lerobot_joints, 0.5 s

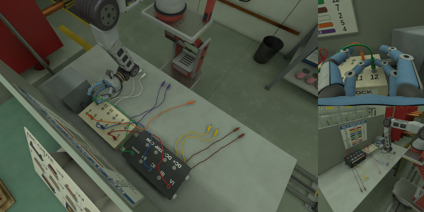R joints -1 82 116 1 -108 96, 750 5 125, 100 0 1, 0 -100 -10, 61, tips 19 -48 147, 18 29 147, -18 14 145, -18 -6 145. Torso joints 591. Base. Camera 862 500 830, -36 -28 -89, -64 77 1
{"j1.pos": -0.7, "j2.pos": 81.7, "j3.pos": 116.2, "j4.pos": 0.7, "j5.pos": -108.3, "j6.pos": 95.7, "grip.pos": 48, "thumb_x.pos": 19.2, "thumb_y.pos": -47.9, "thumb_z.pos": 147.3, "index_x.pos": 18.4, "index_y.pos": 29.0, "index_z.pos": 146.7, "middle_x.pos": -18.4, "middle_y.pos": 14.4, "middle_z.pos": 144.7, "ring_x.pos": -18.4, "ring_y.pos": -6.3, "ring_z.pos": 144.8, "t1.pos": 591.4, "forward.pos": 0.0, "left.pos": 0.0, "turn_left.pos": 0.0}

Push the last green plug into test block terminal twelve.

{"j1.pos": -0.7, "j2.pos": 83.6, "j3.pos": 114.6, "j4.pos": 0.7, "j5.pos": -108.6, "j6.pos": 95.7, "grip.pos": 48, "thumb_x.pos": 19.2, "thumb_y.pos": -48.1, "thumb_z.pos": 147.1, "index_x.pos": 18.4, "index_y.pos": 29.0, "index_z.pos": 146.6, "middle_x.pos": -18.4, "middle_y.pos": -29.7, "middle_z.pos": 113.1, "ring_x.pos": -18.4, "ring_y.pos": 35.8, "ring_z.pos": 109.8, "t1.pos": 591.3, "forward.pos": 0.0, "left.pos": 0.0, "turn_left.pos": 0.0}
